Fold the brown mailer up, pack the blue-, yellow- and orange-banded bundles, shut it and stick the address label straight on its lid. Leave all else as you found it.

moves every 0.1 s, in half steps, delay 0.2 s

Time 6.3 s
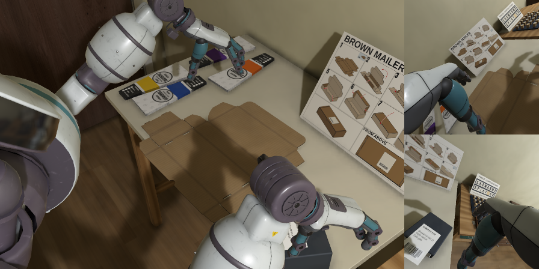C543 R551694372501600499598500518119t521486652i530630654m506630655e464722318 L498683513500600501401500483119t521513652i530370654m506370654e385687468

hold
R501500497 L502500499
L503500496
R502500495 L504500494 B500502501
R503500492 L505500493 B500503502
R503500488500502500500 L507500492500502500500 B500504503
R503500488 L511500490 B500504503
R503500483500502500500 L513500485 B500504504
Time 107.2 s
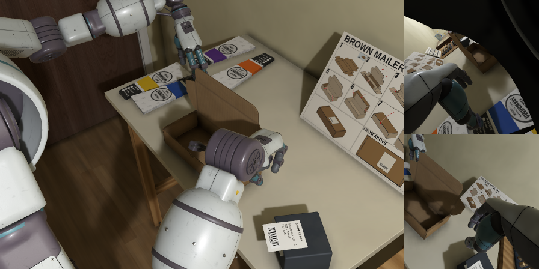C543 R525696425511598515559482578027t521535653i530581654m506582655e450704314 L475714566501600500453501588096t521500653i530384655m505383654e368668545

B537508500
B520504500
hold
hold
hold
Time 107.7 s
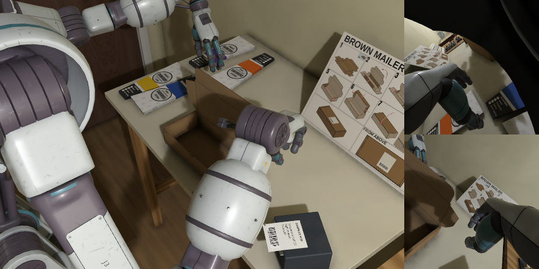C543 R538697441510599513560484579027t521535653i530581654m506582655e462704328 L489717582500600498453501588096t521500653i530384655m505383654e380668559

hold
hold
hold
hold
hold
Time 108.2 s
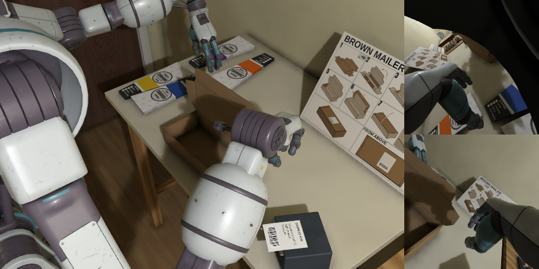C543 R537697439510599514560483578027t521535653i530581654m506582655e462704327 L487716580500600499453501588096t521500653i530384655m505383654e380668558

hold
L501502502
L498504505
L487506511500496500500
L481516511500494500500
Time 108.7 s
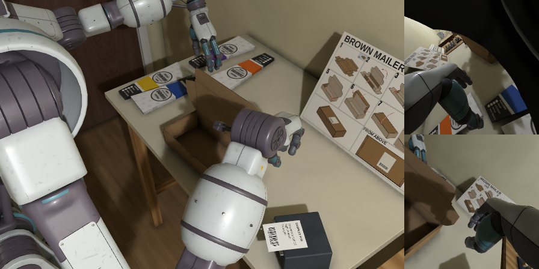C543 R536696439510598514560483578027t521535653i530581654m506582655e462704327 L487716580500600499453501588096t521500653i530384655m505383654e380668558

L486532507
L495550503
L500570500
L502574499
L502564499
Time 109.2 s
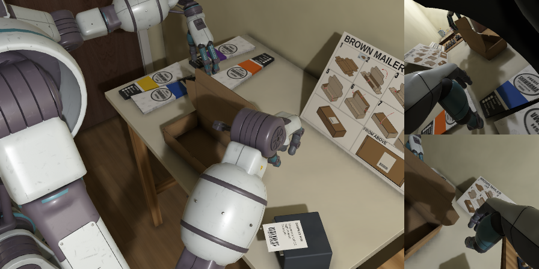C543 R536696439510598514560483578027t521535653i530581654m506582655e462704327 L484723582500600499450501587096t521500653i530384655m505383654e377670558

L500544500
L498534501
L499528498
L500520500
L500512500
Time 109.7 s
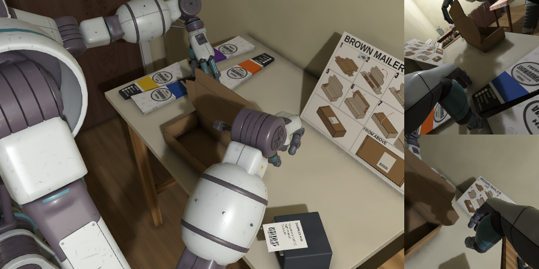C543 R536696439510598514560483578027t521535653i530581654m506582655e462704327 L484737582500600499450501587096t521500653i530384655m505383654e380674554

hold
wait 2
L498504501
L498500501
L496500500
L496500500m501500501
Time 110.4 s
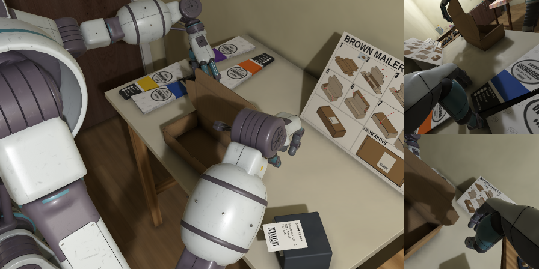C543 R536697439510598514560483578027t521535653i530581654m506582655e462704327 L484738582500600500450500587096t521500653i530384655m505384654e380675554

L495500498m501500500
L496500495
L501500488
L508500480t501500500
L512500474
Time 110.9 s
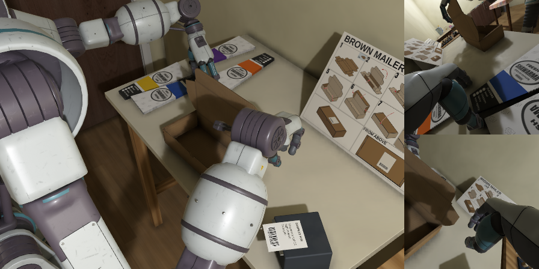C543 R536696439510598514560483578027t521535653i530581654m506582655e462704327 L483738582500600499450501587096t521500653i530384655m506384654e378675554

L511500472
L502500477
L492500484
L483500488
L478500486
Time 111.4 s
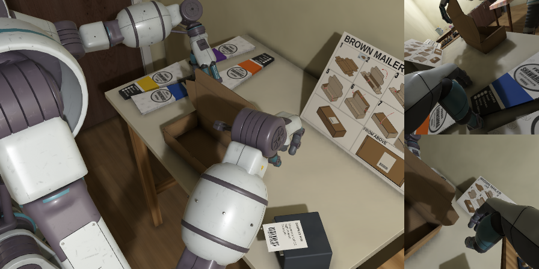C543 R536696439510598514560483578027t521535653i530581654m506582655e462704327 L485738576500600499450501587096t521501653i530384655m506384654e378677552

L471502481
L464500480
L458500478e444504504
L451500477
L442502477
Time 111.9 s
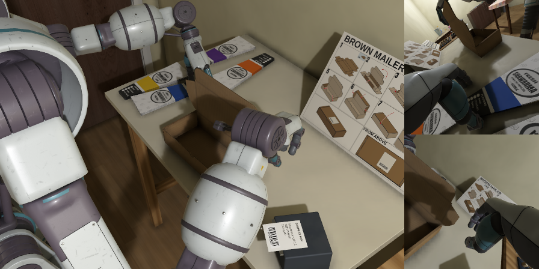C543 R536696439510598514560483578027t521535653i530581654m506582655e462704327 L479738572500600500450500587097t521501653i530384655m506384654e370679552

L437500475
L431500476
L430502478
L452502488
hold
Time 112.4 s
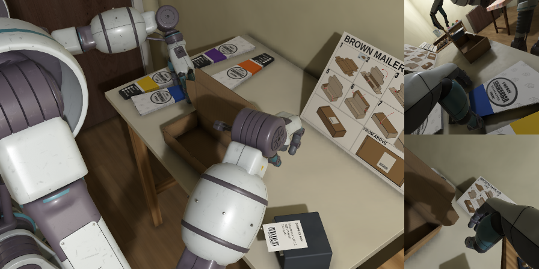C543 R536696439510598514560483578027t521535653i530581654m506582655e462704327 L465738565501600500450500587097t521501653i530384655m506384654e352680553

Lm499500500
hold
hold
hold
L497500499
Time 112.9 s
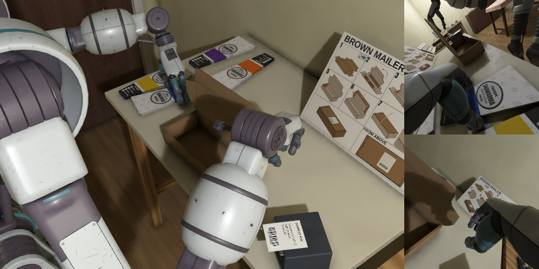C543 R536696439510598514560483578027t521535653i530581654m506582655e462704327 L459738564500600499450501587097t521501653i530384655m506384654e346679552

L496500500
L496498500
hold
hold
hold
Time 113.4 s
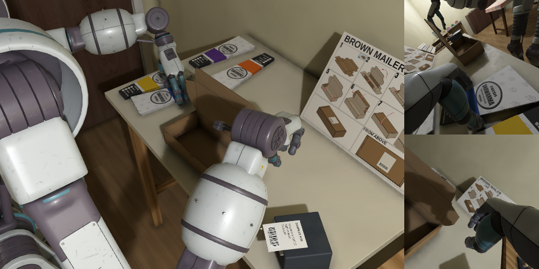C543 R536696439510598514560483578027t521535653i530581654m506582655e462704327 L458738564500600499451501587097t522501653i530384655m505384654e345679552

L490504498500510500500t500497500i500503500m500503500
L485506496500520500500t500494500i500506500m500507500
L488504499500516500500t500491500i500509500m500510500
L496504500t500488500i500511500m500511500
Lt500487500i500510500m500505500
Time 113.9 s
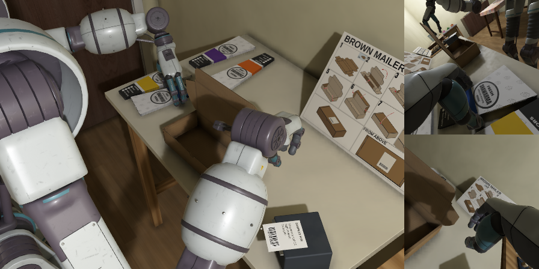C543 R536696439510598514560483578027t521535653i530581654m506582655e462704327 L456738563500600500458501591090t521499653i530388655m505388654e345679553

Lt500494500i499500500m500505500
Li500503500m500501500
Lt501485501i500509500m500504500
Lt502474499i500516499m501507499
Lt502471499i500517499m501508499
Lt502470498i500518499m500509499
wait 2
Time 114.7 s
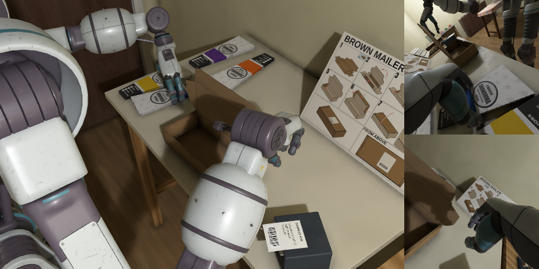C543 R536696439510598514560483578027t521535653i530581654m506582655e462704327 L456738563500600500459500591077t521494653i530396655m506397654e346678553

L500480500
L500456500
L501438502
L499440498
L493448490500496500500
L486450480500490500500
L470452461498480501500
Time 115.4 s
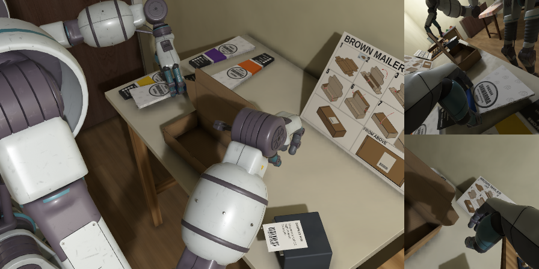C543 R536696439510598514560483578027t521535653i530581654m506582655e462704327 L456728563500600500459501591077t521494653i530396655m506397655e344676555

L460452444498470501500
L456460432500462500500
L460468430500460500500
L469482435498458501500
L480494441498456501500
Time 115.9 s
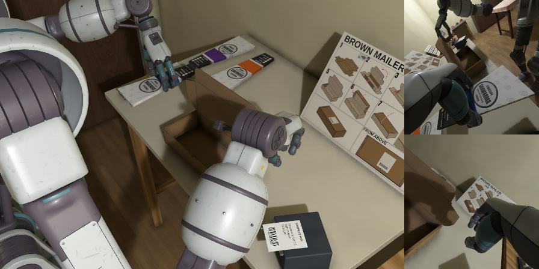C543 R536696439510598514560483578027t521535653i530581654m506582655e462704327 L449716553500600501441500581077t521493653i530396655m506397655e329672555

L488502443498452501500
L491502444498448501500
L495500443498444501500
L500500440500444500500
L509500440500444500500
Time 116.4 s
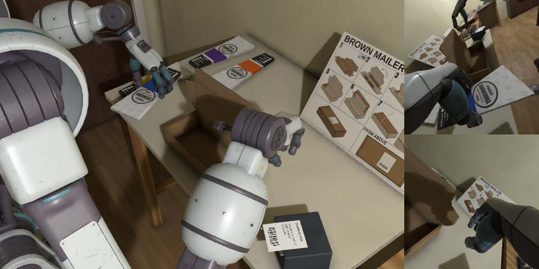C543 R536696439510598514560483578027t521535653i530581654m506582655e462704327 L444714537499600500414499551077t521493653i530396655m506397655e313670550

L518502440500444500500
L528502442500446500500
L537500442502450499500
L554498441504454498500
L568496439506456495500e595604412
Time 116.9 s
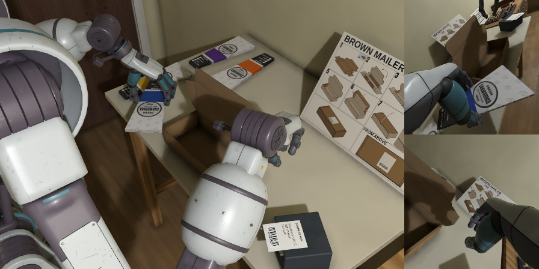C543 R536696439510598514560483578027t521535653i530581654m506582655e462704327 L447714522498600499400498504077t521493653i530396655m506397655e311681539

L578496427509456491500
L579496415511456490500
L580494404512458488500
L583492396513460485500
L592492396515462484500e618558370
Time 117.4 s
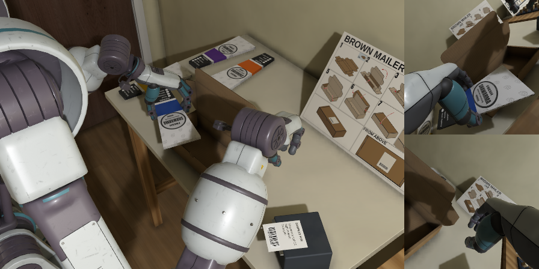C543 R536696439510599514560483578027t521535653i530581654m506582655e462704327 L463714506504600504406505465077t521493653i530395655m506397655e334706516

L595494406515464486500e616540385
L566494439511478490500
L527498474
hold
Lt503471498i499518498
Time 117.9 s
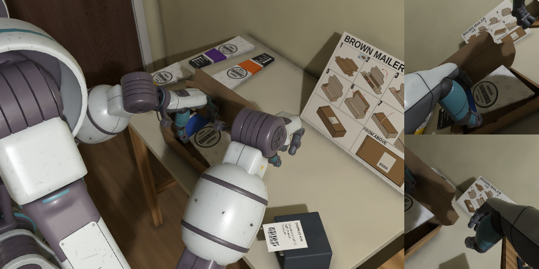C543 R537696438510598514560483578027t521535653i530581654m506582655e462703327 L484712484513598516423521440077t521493653i530395655m506397655e360719488

hold
L508506494508500507500
L520516486520496519500
L527522483527496525500
L526524485526496523500
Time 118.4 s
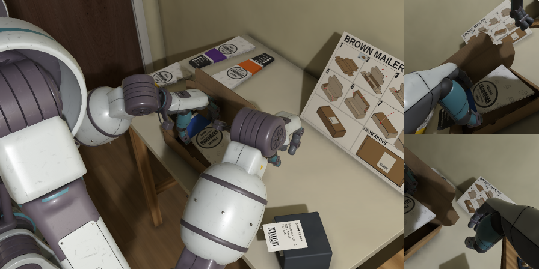C543 R536696439510598514560483578027t521535653i530581654m506582655e462704327 L485712483512597519423521440077t521494653i530396655m505397655e361719487

L518524491519498516500
L510522497
L504524503501500502500
L502524504e494500505
L501526502e493500508
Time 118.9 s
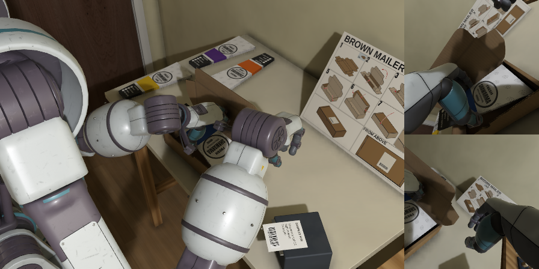C543 R537697439510598514560483578027t521535653i530581654m506582655e462704327 L489718481497593536421520442077t522494653i530396655m505397655e373719485

L503524501
L503520501
L500510500
hold
hold
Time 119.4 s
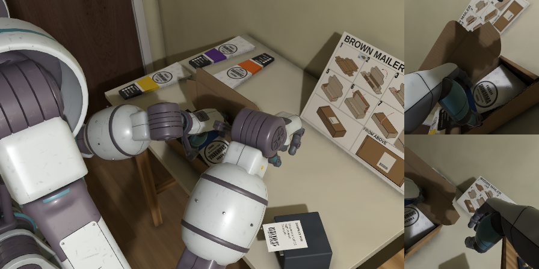C543 R536696439510598514560483578027t521535653i530581654m506582655e462704327 L490724482497593536421519442077t522494653i530396655m505397655e371719486

Lt501471498
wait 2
Lt500485500i500509500m500504500
Lt501500500i500501500m500501500
Lt500501500i500499500m500499500
Lt500501500
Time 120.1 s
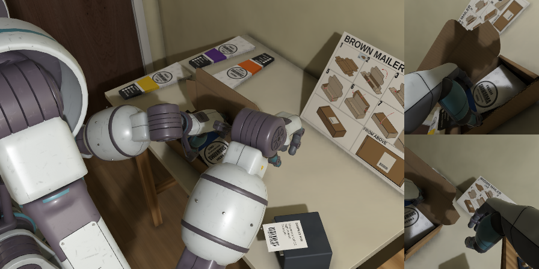C543 R536696439510598514560483578027t521535653i530581654m506582655e462704327 L490724482497593536421520442077t521494653i530395655m505397655e370719486

Lt500501500i500499500m500499500
Lt500501500m500499500
Lt500503500i500497500m500497500
Lt500504500m500496499
Lt500505500i500498500
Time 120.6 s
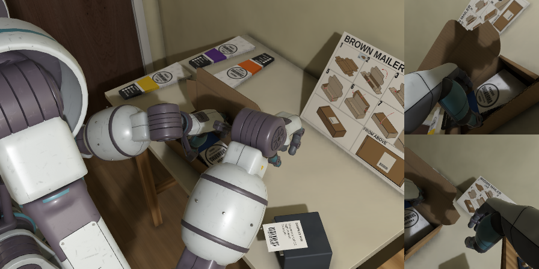C543 R536696439510598514560483578027t521535653i530581654m506582655e462704327 L490724482497593536421519442080t522495653i530393655m505396655e370719486

Lm500497500
Lt500505500
Lt501506499m500498500
L500500500
Lt500504500i500499500m501496500
L500496500t500501500
L500492500t500496500i500502500m500498500
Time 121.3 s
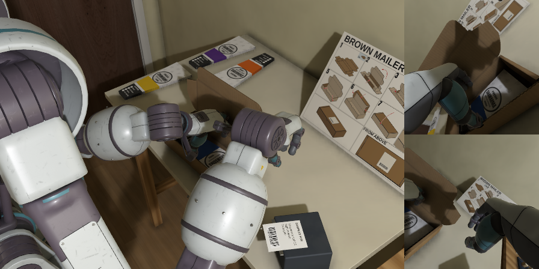C543 R536696439510598514560483578027t521535653i530581654m506582655e462704327 L490724482497593536421520442085t521497653i530391655m505393654e370719486

L498482501t500493500i500504500m500500499
L496468500t500490500i500506500m500502500
L492458502494500496500t500501500i500498500m500498500
L487456502486502489500i500496500
L480458505473504482500
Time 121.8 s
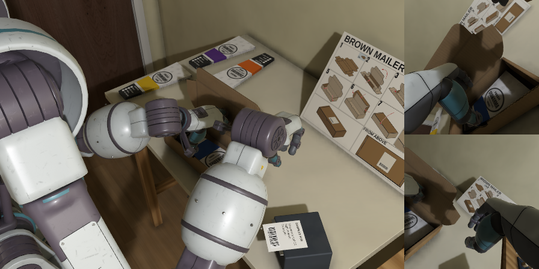C543 R536696439510598514560483578027t521535653i530581654m506582655e462704327 L489719482497594535421520442075t522489654i530395655m506392654e372719486

L475458508465506473500e438504510
L477466509468504475500
L487482506482502486500
L498496501
hold
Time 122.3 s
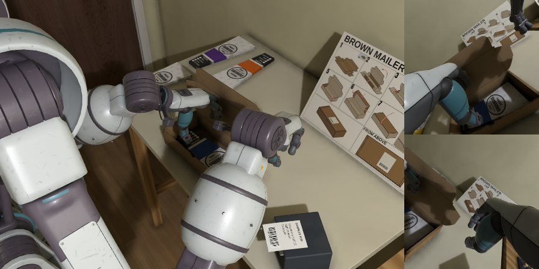C543 R536696439510598514559483578027t521535653i530581654m506582655e462704327 L485710482514598513423519440084t521494654i530390655m506390654e362719486

L501502497500500500500
L500500500500504500500t500502500i500497500m500498500
L495504503497524499500t500506500i500494500m500494500
L492510506495546498500
L491514509492558497500e439468605
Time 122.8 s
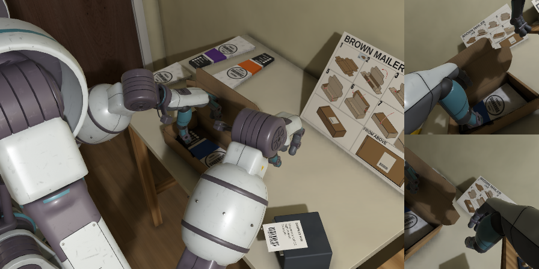C543 R536696439510598514560483578027t521535653i530581654m506582655e462704327 L485710482515598511421519441086t521495654i530388655m506389654e361719487

L494514510490560498500
L495514507490560498500
L497514504490560498500
L496512502488562497500
L499510503486562498500
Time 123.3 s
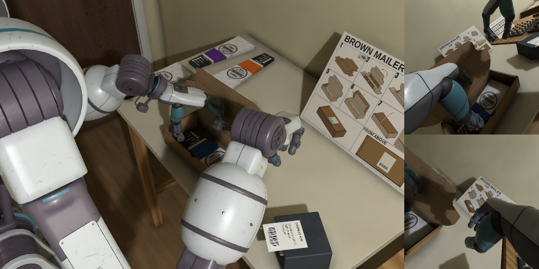C543 R536696439510598514560483578027t521535653i530581654m506582655e462704327 L483713483518598497403517485096t521500653i530384655m506384654e349712510

L499510503486562498500
L501508502486562498500
L502508504486560498500
L502510504486556498500
L501516502488542499500
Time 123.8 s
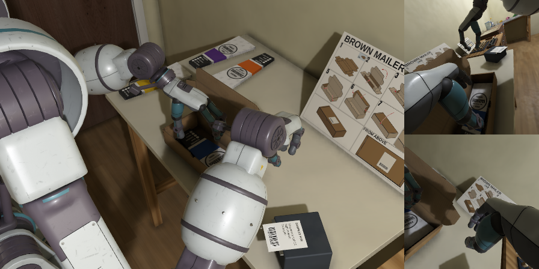C543 R536696439510598514560483578027t521535653i530581654m506582655e462704327 L483716482512597480408519535096t521500654i530384655m506384654e348697534

L499522498491528500500
L496538497
L496550497
L496552497
L499544498
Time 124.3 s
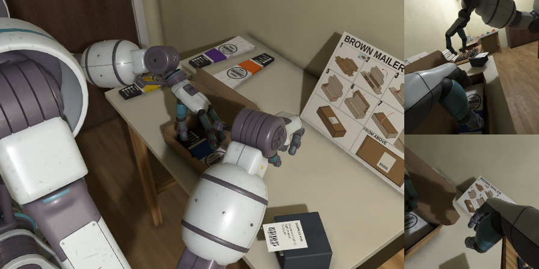C543 R536696439510598514560483578027t521535653i530581654m506582655e462704327 L482722482506595471421522557096t521500654i530384655m506384654e353691542

L499538498
L499534498
L500526500
L499520498
hold
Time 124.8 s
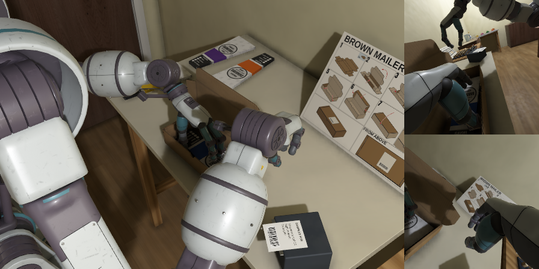C543 R536696439510598514560483578027t521535653i530581654m506582655e462704327 L482733482506595471421523556096t521500654i530384655m506384654e351694539

hold
hold
L506502495
L513502489
L517502485
L519502484t500499500
